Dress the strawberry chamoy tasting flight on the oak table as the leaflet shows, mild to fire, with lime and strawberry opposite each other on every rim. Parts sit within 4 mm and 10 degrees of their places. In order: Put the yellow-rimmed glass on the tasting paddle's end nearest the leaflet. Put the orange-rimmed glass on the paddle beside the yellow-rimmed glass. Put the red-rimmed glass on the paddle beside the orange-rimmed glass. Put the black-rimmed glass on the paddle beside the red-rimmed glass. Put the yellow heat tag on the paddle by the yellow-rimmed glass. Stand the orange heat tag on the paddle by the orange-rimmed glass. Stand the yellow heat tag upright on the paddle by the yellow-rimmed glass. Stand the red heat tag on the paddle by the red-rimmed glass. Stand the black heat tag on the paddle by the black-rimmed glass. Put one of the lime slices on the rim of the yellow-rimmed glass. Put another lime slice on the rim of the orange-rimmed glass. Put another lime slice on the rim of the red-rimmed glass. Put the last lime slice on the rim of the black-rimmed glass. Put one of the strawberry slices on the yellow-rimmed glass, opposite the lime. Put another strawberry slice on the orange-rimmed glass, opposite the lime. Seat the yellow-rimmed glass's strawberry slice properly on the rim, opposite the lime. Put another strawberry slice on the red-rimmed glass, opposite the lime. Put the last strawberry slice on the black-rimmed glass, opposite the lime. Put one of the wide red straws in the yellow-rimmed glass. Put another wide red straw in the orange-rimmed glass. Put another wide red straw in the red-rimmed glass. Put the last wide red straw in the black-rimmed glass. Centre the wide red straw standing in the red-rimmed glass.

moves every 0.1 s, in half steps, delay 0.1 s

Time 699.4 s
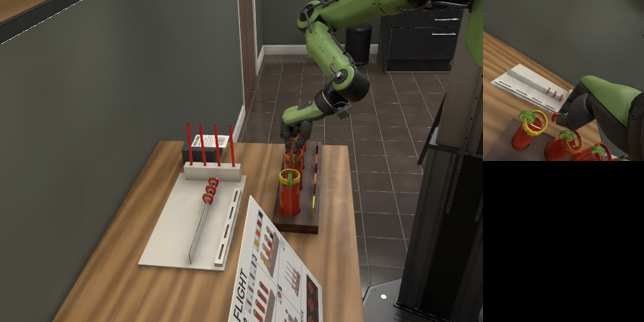C533 R522649489484599501404484525000t515536625i516552626m506545565r489542558e546587553

R500538496497500492500
R500532500497500494500
R500524500498500496500
R498520500498500496500
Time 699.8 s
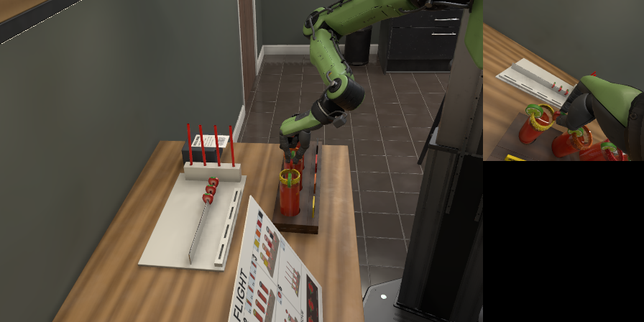C533 R522656488489599499404490525000t515537625i516553626m506545565r489542558e551592554

R496518498
R498512498
hold
R502500502500500500500
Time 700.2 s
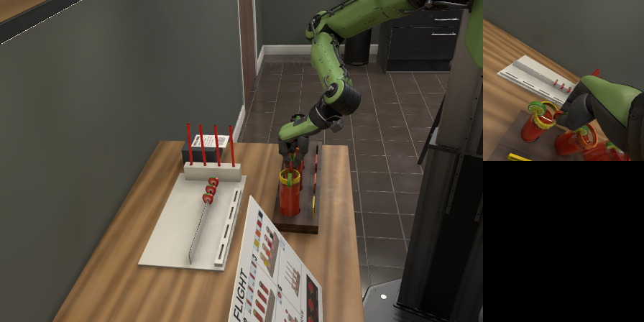C533 R522659487491600499404492525000t515537625i516553626m506545565r489542558e553595554

hold
hold
hold
R502484500502500502500
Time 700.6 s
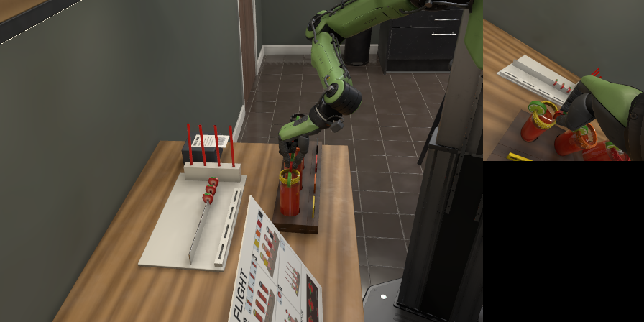C533 R522659488491600499404492525000t515537625i516553626m506545565r489542558e553594554

R502470500501500506500
R502462498501500508500
R502466498501500506500
R502478498502500504500
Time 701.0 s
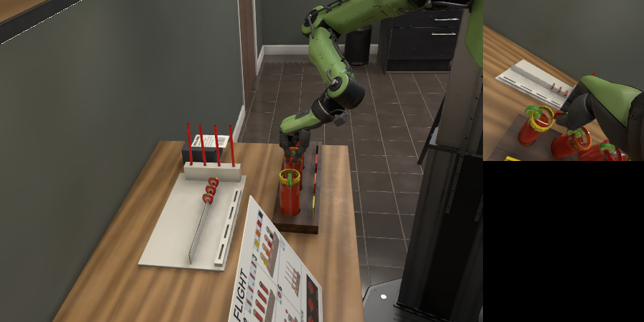C533 R522653488487599499404488525000t515537625i516553626m506545565r489542558e550591554

hold
hold
hold
R498508498504500498500
R496518496507500495500
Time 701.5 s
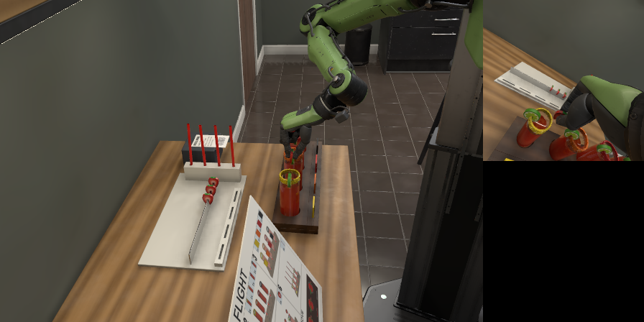C533 R522651488486599500404486525000t515537625i516553626m506545565r489542558e549590554

R497528494505500492500
R496532496503500492500
R498528498501500494500
R498522498498500496500
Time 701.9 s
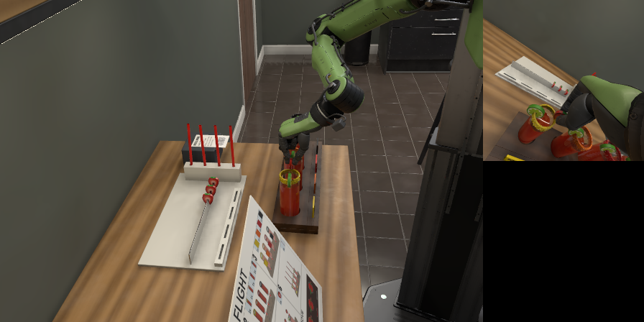C533 R522657487491600504404490525000t515537625i516553626m506545565r489542558e554599552

R500520500498500496500
R500518500
R500516502
R494514503t501504499i502491497
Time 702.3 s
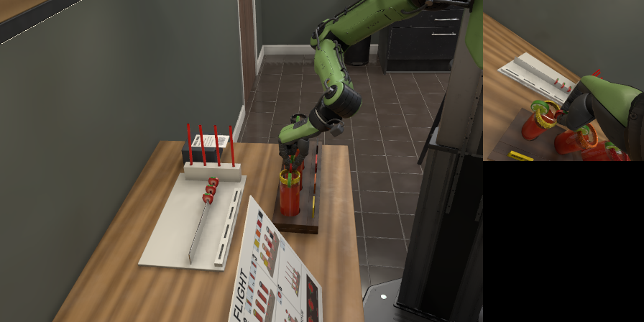C533 R522660486493600503403493525000t515540623i516555626m506545565r489542558e556600552

hold
hold
R491498505502500502500
R491484505502500504500
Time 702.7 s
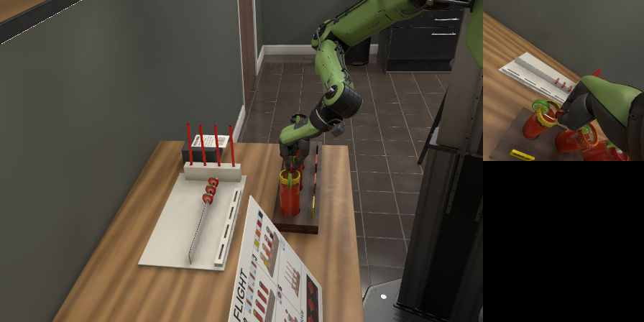C533 R523660486493600502403493525000t514541623i517555626m506545565r489542558e556601552

R492470503501500506500
R498464502503502506500t501508498i500496498
R502474502
R504488500500500502500
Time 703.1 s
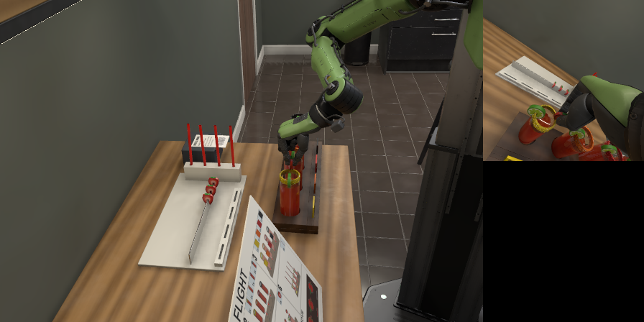C533 R521655487490599504404489525000t514536625i517551625m506545565r489542558e553597552

hold
R498500500500500500500
hold
hold
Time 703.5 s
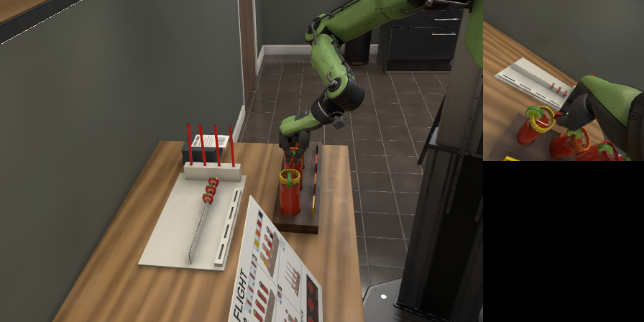C533 R521654487489599504404488525000t514536625i517551625m506545565r489542558e552597552

R496500504496500504500
R491498507489502505500
R489500507483502506500
R491500505478500504500
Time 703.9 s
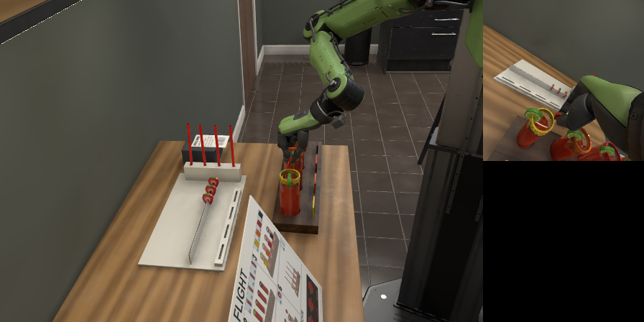C533 R520654487486599499405487527000t514536625i517551625m506545565r489542558e548590554

R500504502474500499500
R506508497474500495500
R511512495481500492500
R512516497489500493500
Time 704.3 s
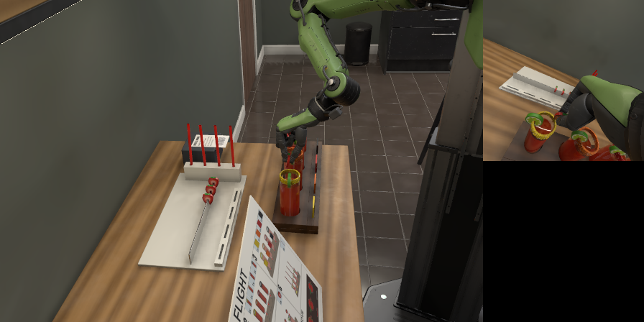C533 R520654487486598484405491528000t514536625i517551625m506545565r489542558e541577553

R508518499495502493500
R504518500
R502514500500500498500
R500514500500500498500
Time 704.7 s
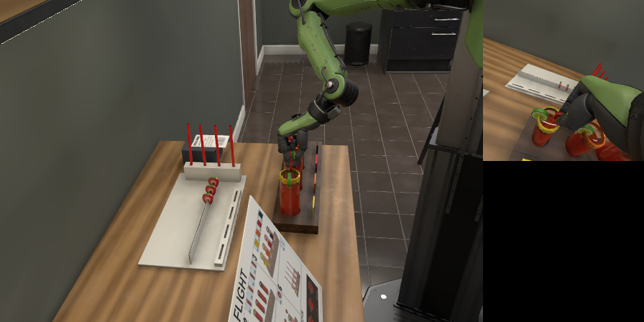C533 R521658486490597479404497529000t514536625i517551625m506545565r489542558e542577554

R498514500500500498500
R498512500
R500506500
R500502500500500500500
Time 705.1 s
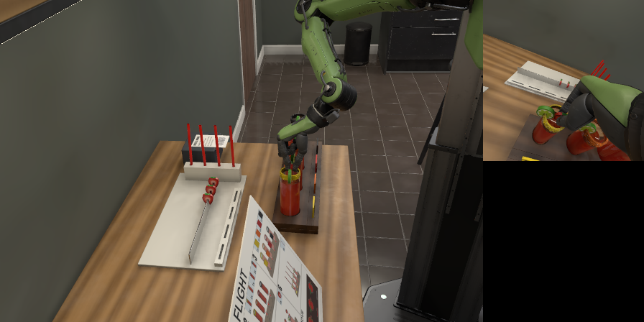C533 R521660486492597479404498529000t514536625i517551625m506545565r489542558e545581555

hold
hold
Rt501505499i500499500
Rt499500500i500501500
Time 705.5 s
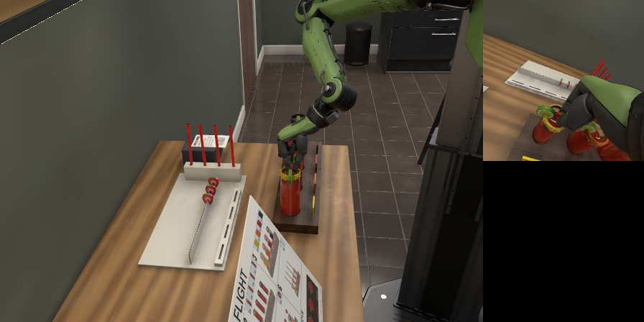C533 R521661486492597479404498529000t514536625i517551625m506545565r489542558e546582556

Rt500498500i500502501
Rt500497500i500502501
Rt500497499i499504501
Rt501493499i498512500m500499502r500499502
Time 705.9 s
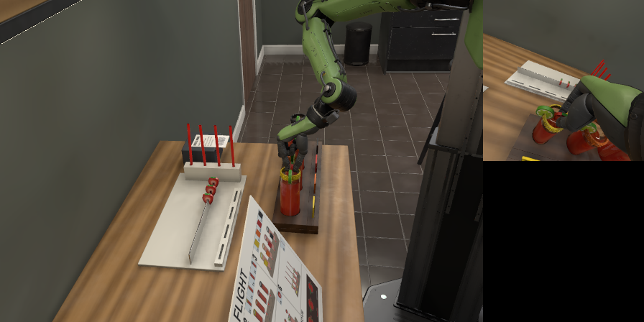C533 R521661486492597479404498529001t514533625i517553626m506545565r489542558e546582556

Rt501490499i498516500m500499505r500499505
Rt501490500i498514499m500501504r500498506
Rt501491501i499511499m500501504r500499505
Rt500491501i499509499m500500502r501499503
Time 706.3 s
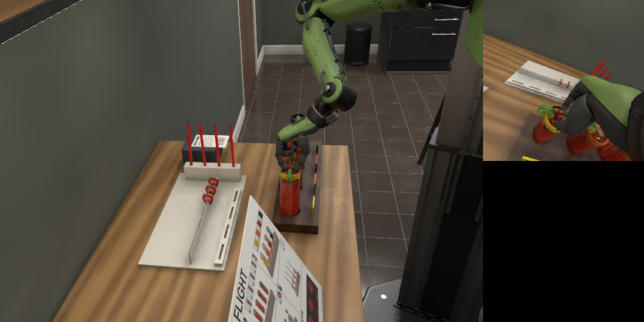C533 R521660486492597479404498529010t516528623i516562624m506545569r490541563e546582556

R500498500t499499501i499504501m500499504r501500502
R498490502498500502500t499506499i500497500m500499502r501500500
R498480502496500502500t500512498i501490499m500500498r500500497
R500472500494500503500m500500497
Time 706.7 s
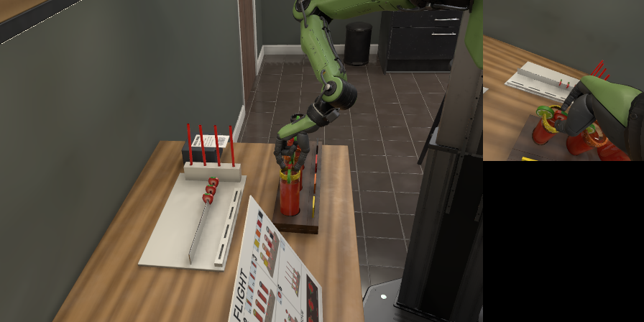C533 R521659487491597478404498529009t515530623i515563624m506544573r491540565e544580555

R498470500495504506500t501508498i502492498m500500497r499500497
R490468503497510510500t499495502i499506502m500500504r500500503
R479470506495518514500t499492503i498509503m500500502r500500504
R469474509492526515500i498509503m500500502
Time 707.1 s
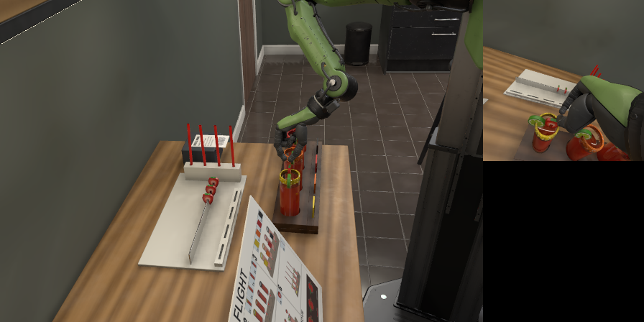C533 R519653487485596475406494534000t516536623i517558623m506544572r490540564e532566546

R465480512492532515500m500500502
R462488516492534515500
R458498518491534513500t500499500
R454508515491536511500
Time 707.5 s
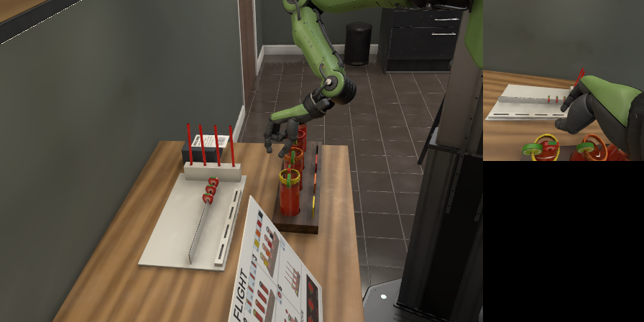C533 R510650490468591475419487557008t515530625i515564625m506544574r490540566e538575551

R450520515491536507500
R450528519493536505500
R447530523493536505500
R448532521493538505500
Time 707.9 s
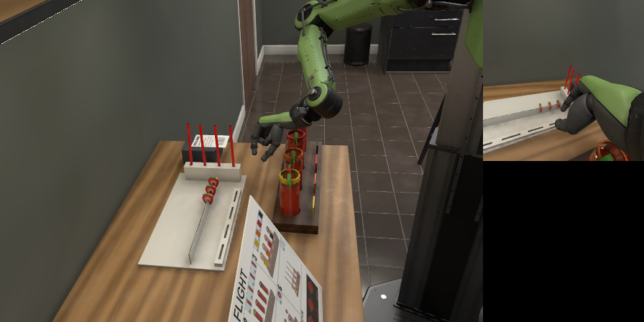C533 R501654493459589479435487574009t515530624i515564625m506544574r490540566e545587552

R450534519494538503500
R452534517496538504500
R454530517496538502500
R456528516496538502500
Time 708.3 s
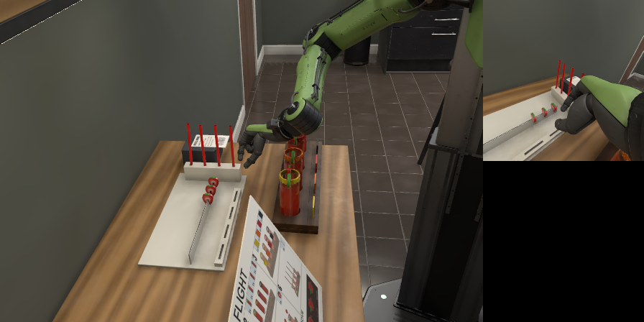C533 R490661497452587488458489590009t515530624i515564625m506544574r490540566e550600546

R458526514496538502500
R459524510496538502500
R459522510496538500500
R459520510496536500500
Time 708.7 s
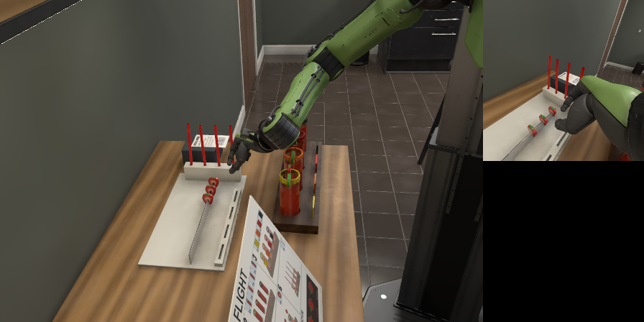C533 R481667500450586499484492598009t515530624i515564625m506544574r490540566e550610536

R461520512496536500500
R463520512496534500500
R469520511496530500500
R477514510496524500500
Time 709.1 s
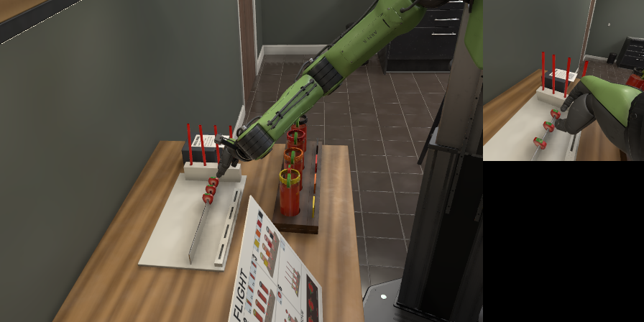C533 R473672503451587509509494599009t515530624i515564625m506544574r490540566e547614522

R487510507498516498500
hold
R500500500500502500500
hold
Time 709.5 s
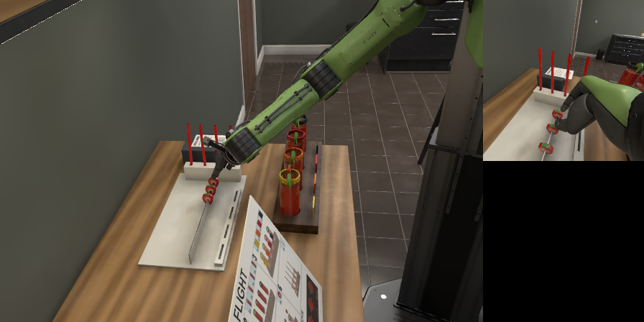C533 R471674504453587513518495598009t515530624i515564625m506544574r490540566e544614515

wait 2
B501500500
B509500500
B522500501
B532500500
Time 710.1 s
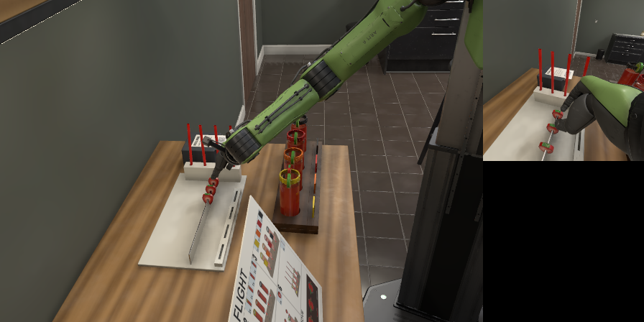C533 R471673503453587513518495598009t515530624i515564625m506544574r490540566e544614514

B529500499
B516500498
hold
R508494515
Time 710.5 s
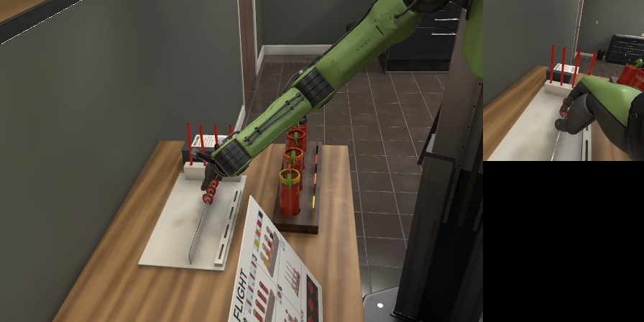C533 R464674491454588513518494598009t515530624i515564625m506544574r490540566e539614505

hold
hold
hold
hold
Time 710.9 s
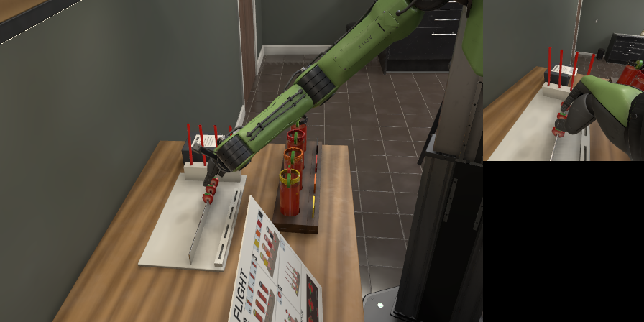C533 R466673495453587513518495598009t515530624i515564625m506544574r490540566e539614506

hold
hold
hold
hold
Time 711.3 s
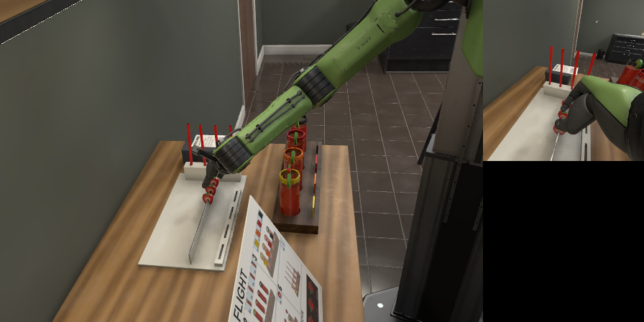C533 R465673494453587513518495598009t515530624i515564625m506544574r490540566e539614505

R498514498500500496500
R498526500499500490500
R498540500497500486500
R496548500496500481500
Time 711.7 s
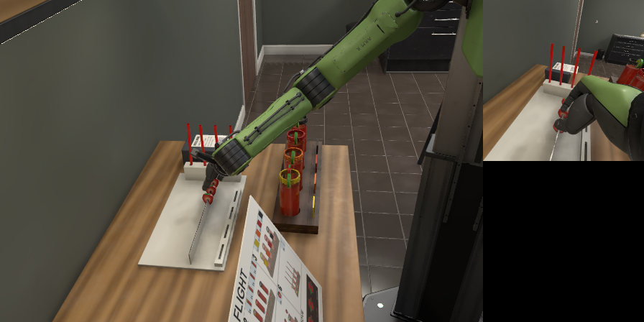C533 R465676494456589513518495598009t515530624i515564625m506544574r490540566e539614503

R498546498498500482500
R498534498497500486500
R500518498499500492500
hold
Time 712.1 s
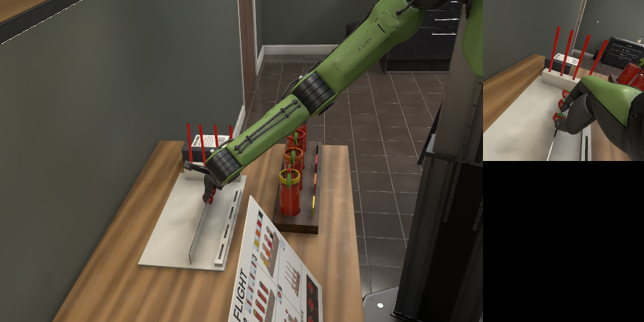C533 R465685493467594511517495598009t515530624i515564625m506544574r490540566e537614495

hold
hold
hold
hold
Rt500505500i501495500
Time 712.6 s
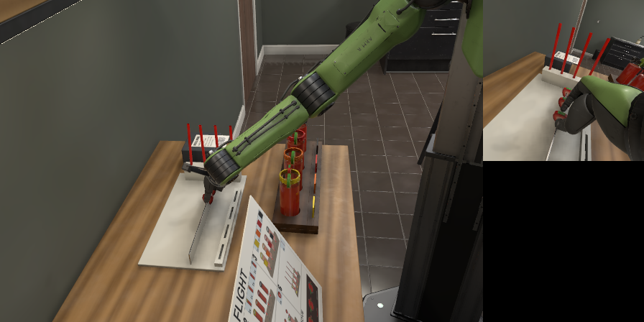C533 R465686493468594510517495598008t515530624i515564625m506544574r490540566e537614494

hold
Ri501495500
Rt499505500i500495500
Rt500504500i500495500
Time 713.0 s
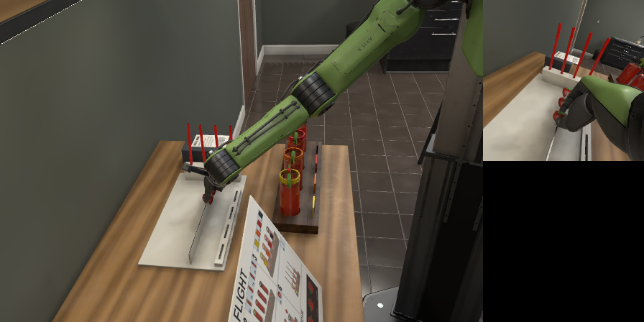C533 R465686493468594510517495598002t515535624i516559626m506544574r490540566e537614494

Rt500504500i500495500
Rt500501500
Rt500505498i501494498m500500499r500500499
Rt500507497i501493497m500500497r500500497
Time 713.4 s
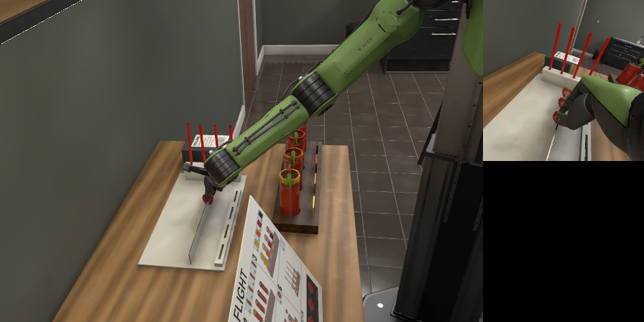C533 R465686493468594510517495598000t515537625i516555626m506544574r490540566e537614494

Rt500509497i501492497
R500490500502500500500t501509498i501493498m500500497r500500497
R500468500506500501500t501507498m500500497r500500497
R502456496506494501500m500500497
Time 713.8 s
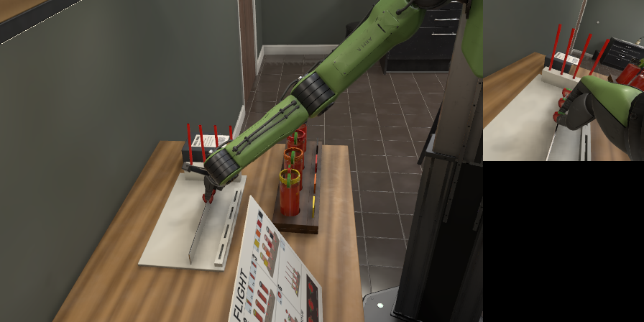C533 R465684493468594511517494598000t515538624i516555626m506544571r490540562e537614494

R505458488506486503500t501507498m500500497r500500497
R510466483504476502500
R514472477502468502500m500500497r500501498
R521476472500464502500
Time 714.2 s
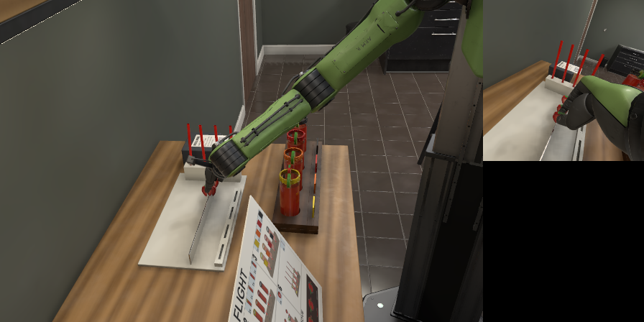C533 R466676490465593510502491600000t515538624i516555626m507544567r490541559e539615504

R525476472500462502500
R527476473500462502500
R527478473500462502500
R527478473500462502500
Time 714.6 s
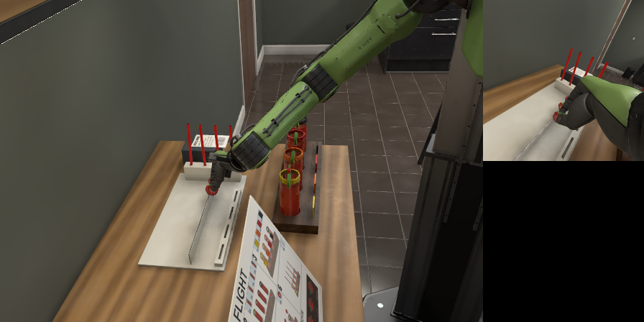C533 R471671485462593501479490597000t515538624i516555626m507544566r490541558e542614513

R527476473500460502500
R529474473500460502500
R529474473498462502500
R529474471498462502500
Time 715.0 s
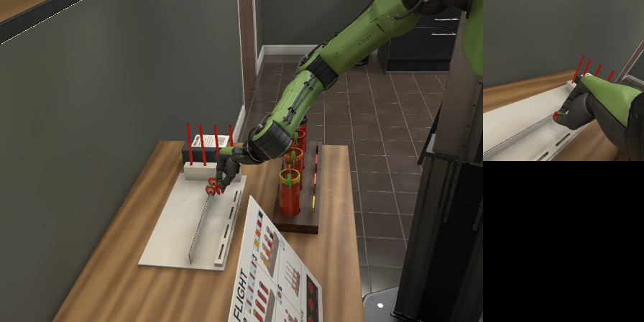C533 R478665478462592489450490586000t515538624i516555626m507544566r490541558e544609525

R531474471500462502500
R533474471500462502500
R535474472500462502500
R537472470500460500500
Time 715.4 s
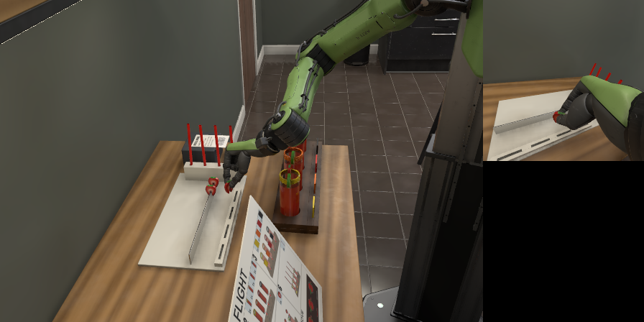C533 R483660473465591480431489572000t515538624i516555626m507544566r490541558e543604531

R540470468500460500500
R540470468502462500500
R540470466502462500500
R540470464502462500500
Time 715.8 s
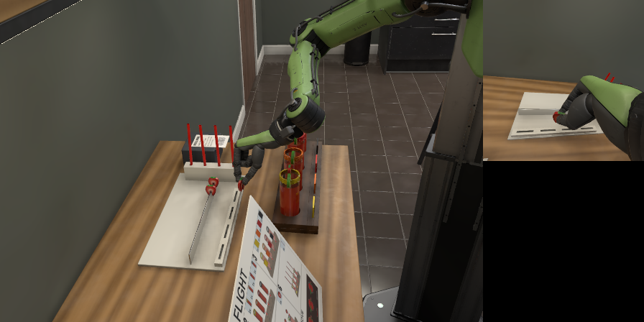C533 R493653466472592471412488547000t515538624i516555626m507544566r490541558e539592538

R540470464502462500500
R538472464504462500500
R536474464504464500500
R533478469502470498500
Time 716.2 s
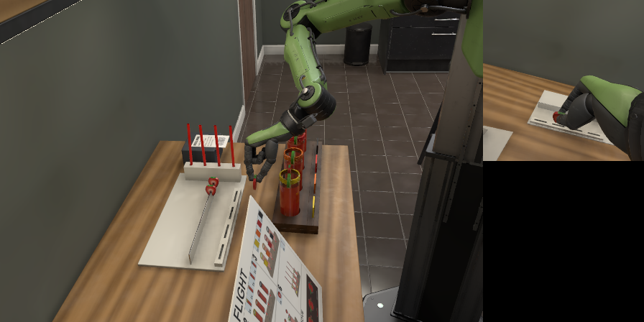C533 R500647459479592467404487524000t515538624i516555626m507544566r490541558e534583539

R531484475502476498500
R522490484502482498500
R511496493
hold
